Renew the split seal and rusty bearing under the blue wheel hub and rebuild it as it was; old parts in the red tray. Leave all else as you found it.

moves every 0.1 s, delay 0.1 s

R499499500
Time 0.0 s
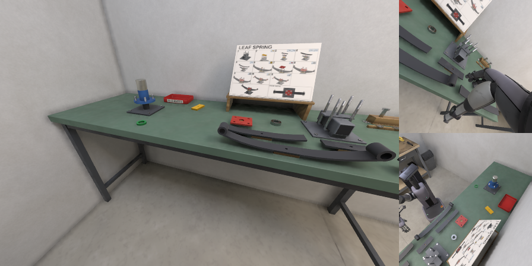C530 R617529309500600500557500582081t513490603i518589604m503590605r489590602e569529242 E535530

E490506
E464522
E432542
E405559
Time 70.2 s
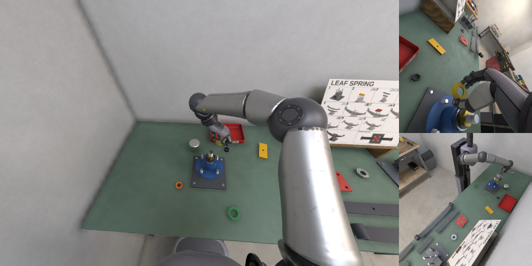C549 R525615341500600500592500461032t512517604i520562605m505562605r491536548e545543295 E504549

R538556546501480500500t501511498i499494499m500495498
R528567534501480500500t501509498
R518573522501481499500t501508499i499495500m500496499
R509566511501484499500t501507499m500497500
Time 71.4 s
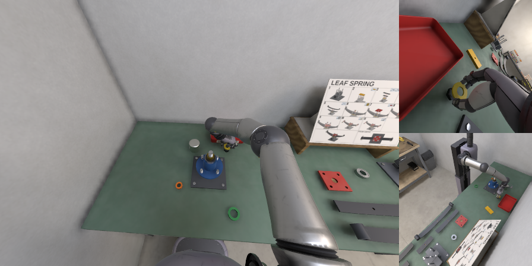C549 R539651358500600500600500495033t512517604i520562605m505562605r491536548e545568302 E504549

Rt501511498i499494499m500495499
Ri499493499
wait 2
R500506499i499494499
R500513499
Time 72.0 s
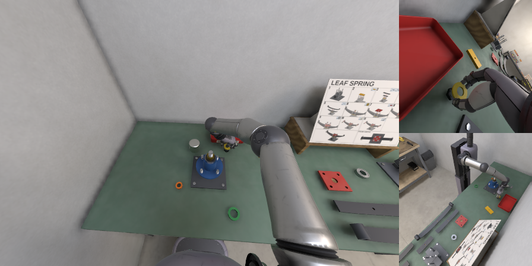C549 R539651359500600500600500495032t512517604i520562605m505562605r491536547e545569302 E504549

R500517499t501510498m500496499
R500515500t500507499i500496499m500497499
R500510499t500502500i500499500m500499500
Rt500499500i500501500m500501500
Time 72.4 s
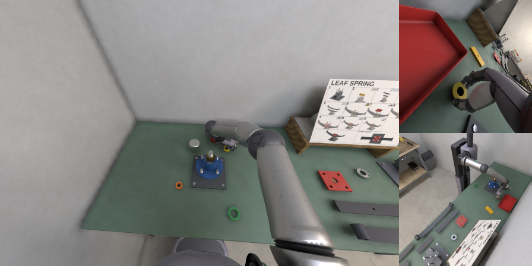C549 R539656358500600500600500495033t512517604i520562605m505562605r491536547e544572302 E504549

Rt500498500i500502500m500502500
R499500499t500497500i500504500m500504500
Rt500496500i500505500m500505500
Rt500491500i500508500m500509500r500499504
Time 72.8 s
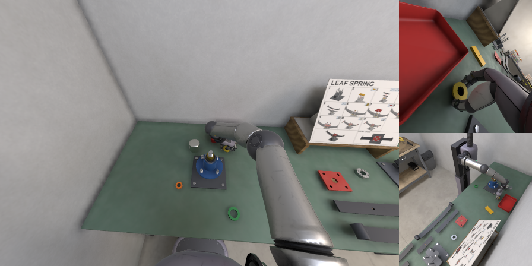C549 R539657359500600500600500495040t512513605i520566605m505566605r491536547e544573302 E504549

Rt501493500r500498505
Rr500498505
Rr500499505
hold
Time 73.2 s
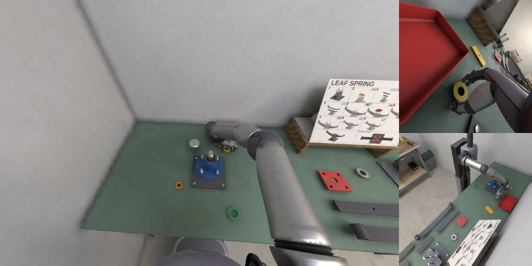C549 R539657359500600500600500495053t513507605i520572605m505572605r491534552e544573302 E504549

hold
Rr500500501
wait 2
R499488499
R499475499t500504500i500496500m500496500
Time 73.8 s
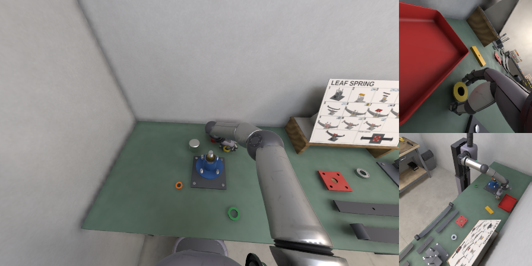C549 R539657359500600500600500495054t513506605i520572605m505573605r491534555e544573302 E504549

R499455499500504500500t500505500i500495500m500495500
R498438496500509500500e503460496
R492425489500514500500t500505500e503453492
R484420480500517500500t500501500
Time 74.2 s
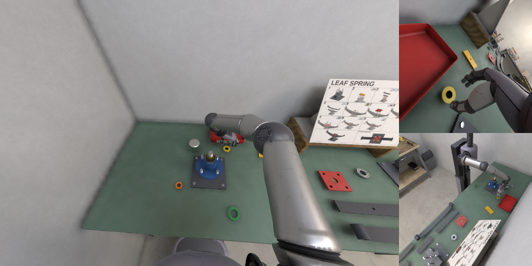C549 R538638358500600500599500487044t513511605i520568605m505568605r491534555e546560301 E504549

R473425467500518500500t500505500i499497500m500497500
R464433456500518500500t500499500i500499500m500499500
R456444446500517499500
R452453441499518499500i500501500
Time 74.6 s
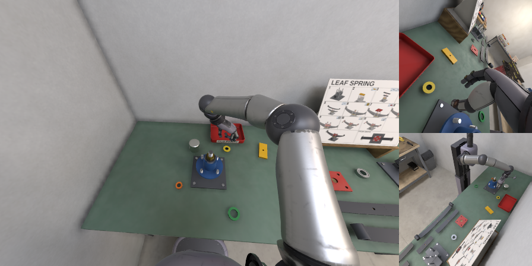C549 R528615345499600501594501467041t513513605i520566605m505567605r491534555e546545296 E504549

R453462442499523499500
R458469448499531500500
R470481463499547500500
R482491478499561501500
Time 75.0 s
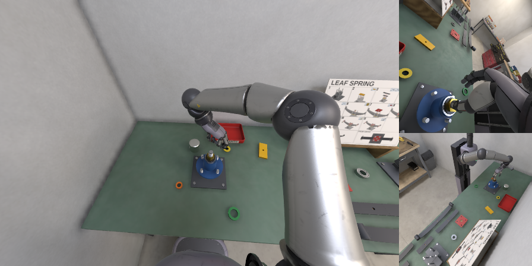C549 R515604328500600501578501438043t513511605i520567605m505567605r491534555e544537292 E504549

R492498490499571501500
R496501496500575501500e528512504
R498502498500576500500e547520503
R498502498499576500500e563529499
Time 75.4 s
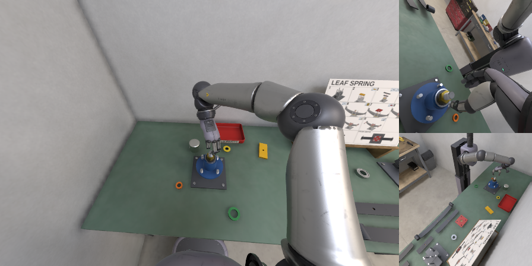C549 R512604325500600501518501402043t513511605i520567605m505567605r491534555e548539293 E504549

R499502498499576500500e573536492
R500502498499576500500e571529482
R500501499500576500500
R499501498500576501500
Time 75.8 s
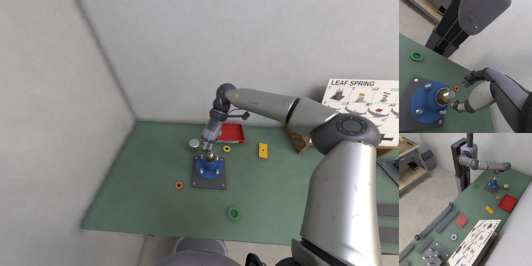C549 R512605325501600501428501431043t513511605i520567605m505567605r491534555e574550289 E504549

R498501498500571501500
R497503498500562502500
R498511499500542501500
R498520500
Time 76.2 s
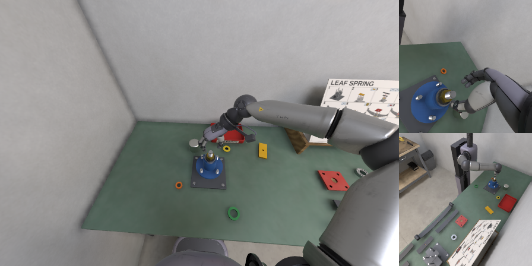C549 R512607325501600501400501497043t513511605i520567605m505567605r491534555e585545278 E504549

R498528500
R499531501
R499530500
R499526499500500500500
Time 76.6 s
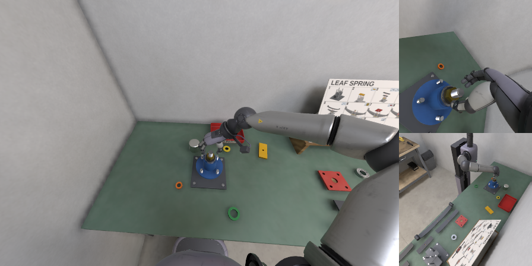C549 R512617325500600500400500504043t513511605i520567605m505567605r491534555e585547279 E504549

R499517499
hold
hold
hold
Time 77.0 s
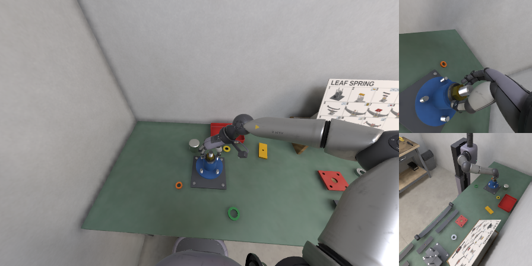C549 R512621325500600500400500504043t513511605i520567605m505567605r491534555e585549281 E504549

hold
Rt500509500i500492500m501491500
R498500500500501500500t500512500i500488500m501488500
Rt500506500i500494500m500494500
R498500500500501500500t500507498i500497499m500497498
Rt501516496i499494498m499494497r500500498
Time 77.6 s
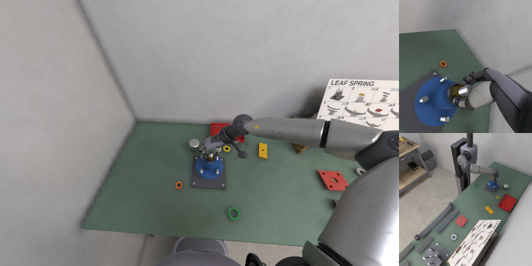C549 R512621325500600500400500504028t513519605i520559606m506559606r491534555e585549281 E504549

Rt502526491i499489496m499489495
Ri498488497r500500498
Rt503526490i498486496m500487495r500500498
Rt503526491m500487496r500500498
Rr500500498
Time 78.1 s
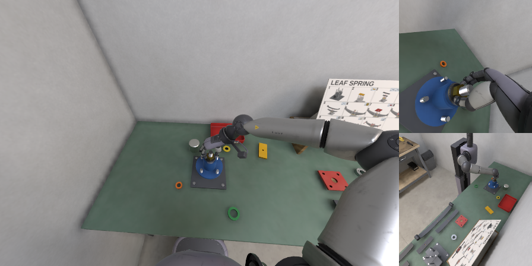C549 R512621325500600500400500505024t513521604i519558605m506558604r491534552e585549281 E504549

R499499499500495500500r500500498
R499499499500485500500
R499499500500469500500r500501498
R499500499500451500500
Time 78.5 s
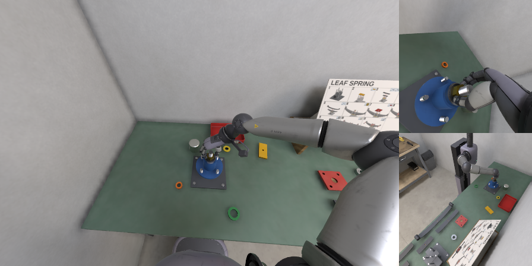C549 R512621325500600500400500490024t515521604i519559605m505557605r491534550e584552282 E504549

R499500499500438500500
R499499498500430500500t496526490i500484496m500490496r500501498
R498499500500427500500t493524490i499487496
R499499500499426500500t489523491m501488495
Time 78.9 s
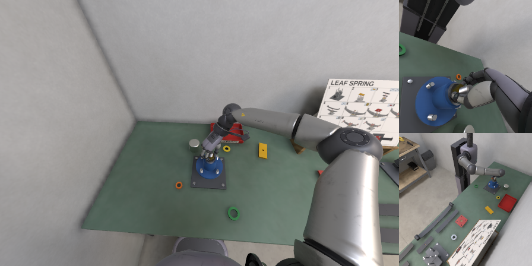C549 R512621325500600501434501425020t522524604i520556605m504557605r491536548e573558293 E504549

R498499500499426500500
R497499500500426500500
R496499499500426499500i499490497
R495499499500426499500e459484505
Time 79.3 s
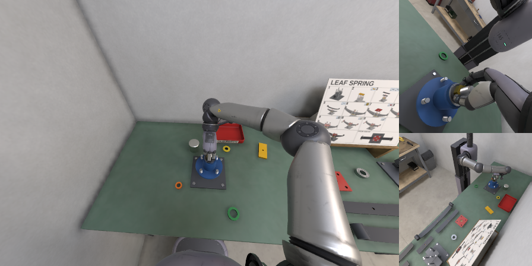C549 R512621325499600500512500401021t515523604i520556604m505559605r491536547e557560299 E504549

R495499498500426499500e461470499
R496499497500426499500e468462493
R497499497500426499500
R498499496500426499500t495523491
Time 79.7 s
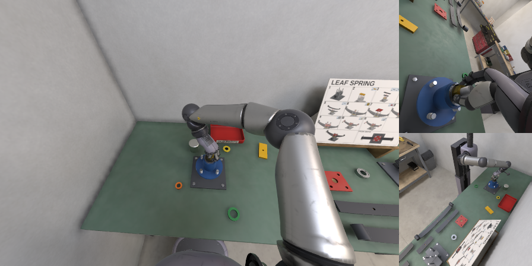C549 R512621325500600500583500444021t515523604i521555604m506559605r491536547e546550297 E504549

R498499496500426500500
R499499496500425500500
R500499496500425500500
R500499496500425500500
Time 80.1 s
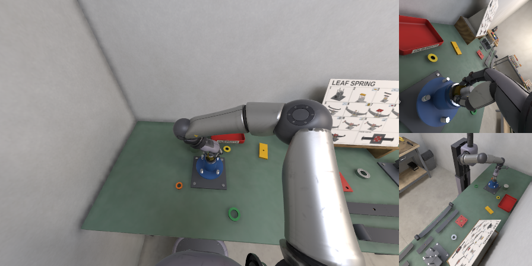C549 R512621326500600500597500525022t513523604i521555604m506559605r491536547e550543294 E504549

R501499496500426500500
R502499496500426500500i498492498
R502499497500426500500
R503499497500426500500
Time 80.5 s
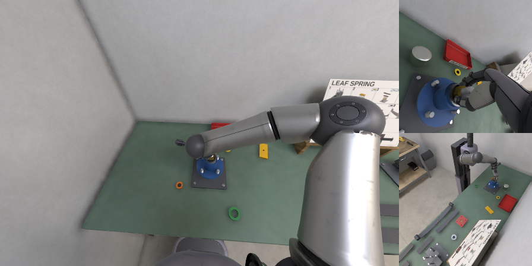C549 R512621326500600500545500589022t512522604i520554604m506559605r491536547e565538288 E504549

R503499498500426500500
R503500498500426501500t498525490i499493498
R503499499501433501500
R503499500501446501500e524501480
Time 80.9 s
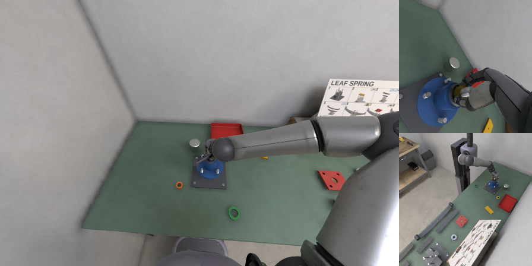C549 R511621325501600499464501593022t512522604i521554605m506559605r491536547e581539279 E504549

R503499501501465501500t499513496i499496499m500493498
Rt500499500i499500500m500499500
R502500502500499501500t500498500i500501500m500501500
R501500502500513501500t499497500i500502500m500502500
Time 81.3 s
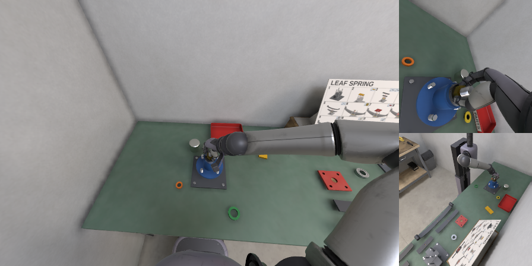C549 R512621325501600500438500579024t513521604i521556605m506560605r491536547e583539277 E504549

R501500501500530501500t498497500i500503500m500504500
R500500500500548501500t499492500i499507500m500508500r500499502
R499499499500561500500t499492500i499509500m499505500r500499504
R499499500501569500500t500495500i498508500r500499504e456495528
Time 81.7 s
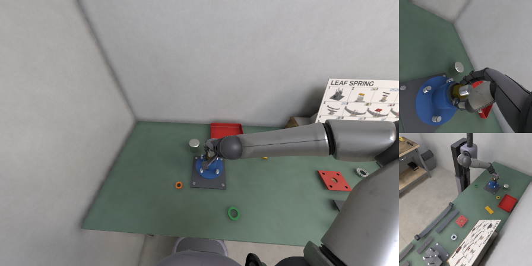C549 R512621325500600499480501598039t512514604i521564605m506566605r491535549e578539280 E504549

R498498499501571500500i499504500r500499505
R499499499502572500500i499500500r500499504
R499499499501572499500i500499500r500499504
R499499499501572499500
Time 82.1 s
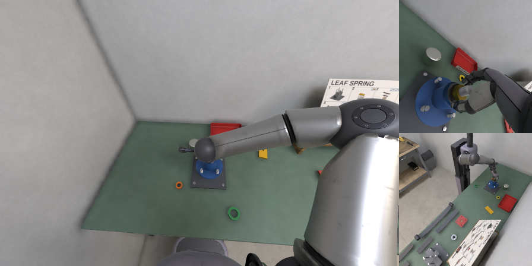C549 R512621326499600500558500581042t512512604i519567605m505566605r491534554e561538289 E504549

R499499499500572499500
R499499499500572499500
R499500499500572500500
R499500499500572500500
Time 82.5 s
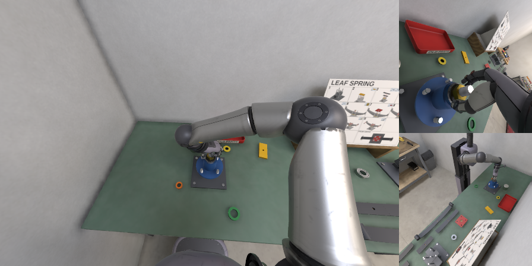C549 R512621325500600500599500511042t512512604i520567605m505566605r491534555e549543295 E504549

R499499499500572500500
R500499499500572500500
R500499499500572500500
R500500499500572500500
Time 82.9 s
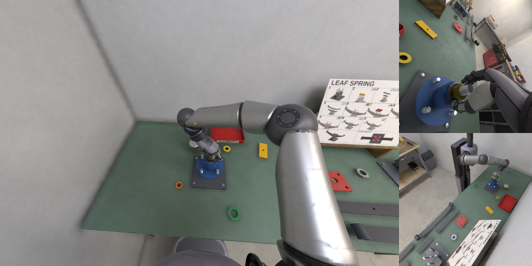C549 R512621325500600500575501433042t512512604i520567605m505566605r491534555e547550298 E504549

R500499499500572500500
R500499499500572500500
R500499499500572500500e539506494
R499499499499572500500e550510489
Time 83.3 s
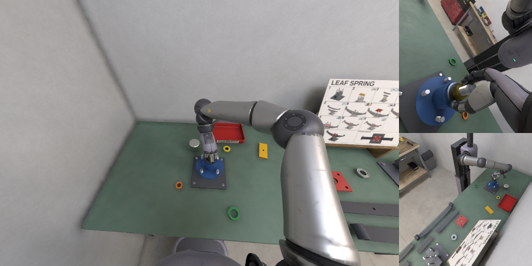C549 R512621325500600501501501400042t512512604i520567605m505566605r491534555e555553297 E504549

R499499499499572500500e557513484
R500499499499572500500e561513477
R500499498500572500500
R499498498500571500500
